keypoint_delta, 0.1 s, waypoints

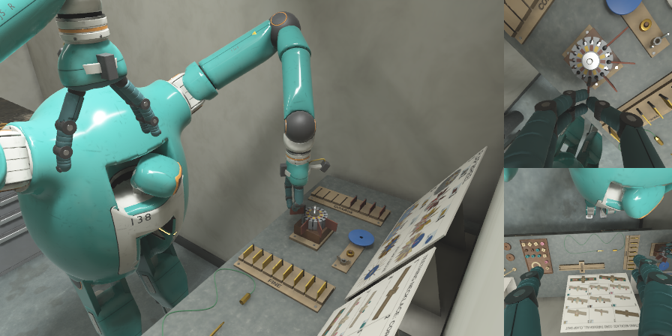R -217 224 493, 1 100 0, 61 -1 79, 126, tips 0 -75 146, 12 74 147, -12 74 147. L 102 553 790, 0 100 9, 11 9 -99, 0, tips 0 6 144, 12 -7 146, -12 -7 146. Base. Camera 660, -1 48 87, 100 2 0

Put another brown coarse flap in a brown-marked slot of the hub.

R500500501500499499499500499 L501503500t500471479i500526485m500523487 B500501500
